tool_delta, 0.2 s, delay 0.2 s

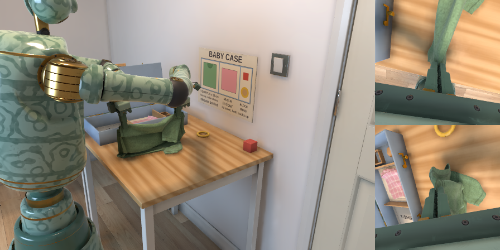R -46 439 1293, -8 91 41, 56 38 -73, 4. L -257 442 1149, 9 98 18, 56 10 -82, 4. Base. Camera 592, 0 36 93, 100 0 0

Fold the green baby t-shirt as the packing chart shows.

R501497501506500501499 L500496501502499500499 B500500500
